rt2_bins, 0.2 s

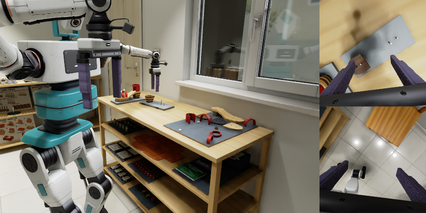R 459 -276 319, 0 0 -100, 0 -100 0, 128. L 181 749 136, 0 0 -100, 68 -74 0, 93. Base. Camera 837 -778 472, -36 89 -28, 93 38 1

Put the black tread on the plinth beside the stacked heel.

0 128 128 128 128 128 128 0 158 117 126 128 128 72 70 128 128 128
